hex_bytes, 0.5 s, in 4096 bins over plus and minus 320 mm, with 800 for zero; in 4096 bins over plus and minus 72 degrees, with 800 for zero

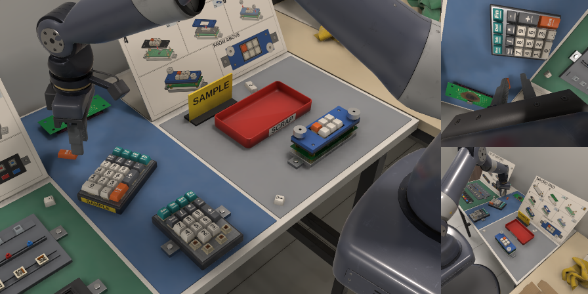R -256 609 709, -9 100 -1, 1 -1 -100, 28. Base. Camera 1477, 0 66 75, 100 0 0

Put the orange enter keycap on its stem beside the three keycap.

6FE73C8C68217EB8C6BEF800800800
